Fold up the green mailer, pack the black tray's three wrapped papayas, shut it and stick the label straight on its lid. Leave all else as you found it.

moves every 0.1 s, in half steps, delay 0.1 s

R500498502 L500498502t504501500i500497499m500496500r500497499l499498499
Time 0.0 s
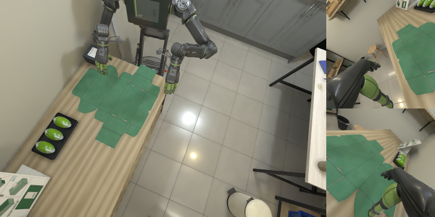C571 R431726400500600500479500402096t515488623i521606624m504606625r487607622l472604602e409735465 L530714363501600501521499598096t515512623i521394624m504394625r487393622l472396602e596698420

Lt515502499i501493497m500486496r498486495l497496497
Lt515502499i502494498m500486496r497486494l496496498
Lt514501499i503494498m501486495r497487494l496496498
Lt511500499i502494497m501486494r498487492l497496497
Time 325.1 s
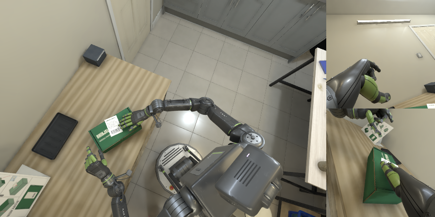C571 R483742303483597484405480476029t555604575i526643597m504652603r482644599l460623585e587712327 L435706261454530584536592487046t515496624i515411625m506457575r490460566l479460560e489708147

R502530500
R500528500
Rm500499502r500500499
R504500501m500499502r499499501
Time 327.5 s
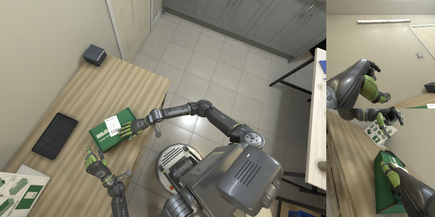C571 R482746291482597484405478476031t555604575i526643597m505656600r483647595l460623585e586715324 L435706262454530584536592487046t515496624i515411625m506457575r490460566l479460560e489708147

R504476501m499497502r499497504
R516466510r500497503
R539474528
R544492529m500501500r500500499
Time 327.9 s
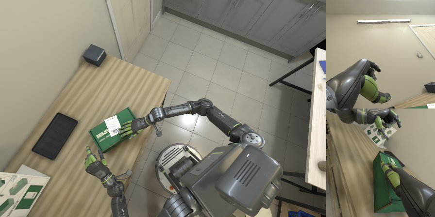C571 R485742294483597484405480476029t555604575i526643597m504652602r482644599l460623585e589713327 L435707262454530584536592487046t515496624i515411625m506457575r490460566l479460560e489708147

R527506517r500501499
R508518502
R500530498
R500526498
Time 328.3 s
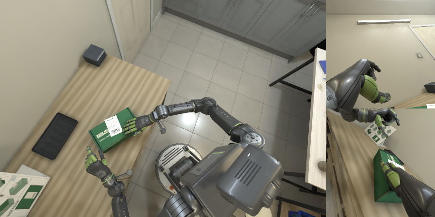C571 R489745296483597484405480476030t555604575i526643597m504653602r482645597l460623585e592714328 L435706262454530584536592487046t515496624i515411625m506457575r490460566l479460560e489708147

R502514499m500499500
Rm500499501
Rm500497503r500497504
Rm500498503
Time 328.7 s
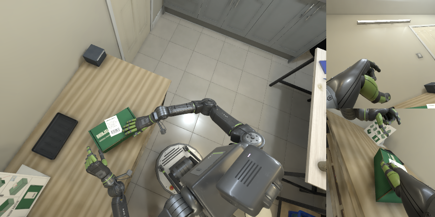C571 R488747296481597484406477476031t555604575i526643597m504655599r483647595l460623585e593716327 L435706262454530584536592487046t515496624i515411625m506457575r490460566l479460560e489708147

Rm500497504
Rr499497503
Rm500496505
Rr499496504
Rm500496505r499495506 L502496499
